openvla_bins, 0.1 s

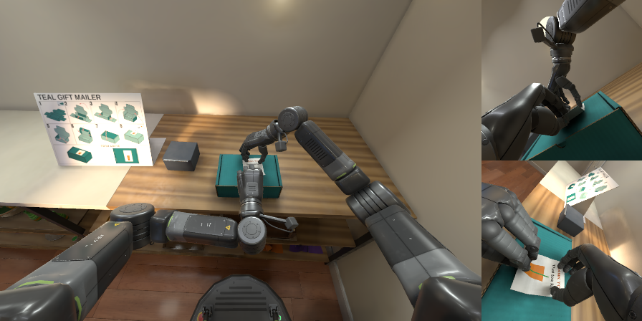R 48 -3 647, -1 67 74, -96 -21 18, 37, tips 15 20 124, 21 72 126, 4 72 125, -13 73 122, -28 75 109. L 47 51 582, 2 -14 99, -1 99 14, 0, tips 15 -41 124, 21 -53 125, 4 -52 125, -12 -49 121, -27 -51 109. Base. Head 0 45. Camera 1371, 0 -67 -74

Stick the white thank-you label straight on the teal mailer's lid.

128 128 128 128 128 128 96 128 128 128 128 128 128 128 128 128 128 128 128 128 128 128 128 128 128 128 128 128 1 128 129 128 128 127 128 128 127 128 128 127 128 128 127 128 128 128 128 128 128
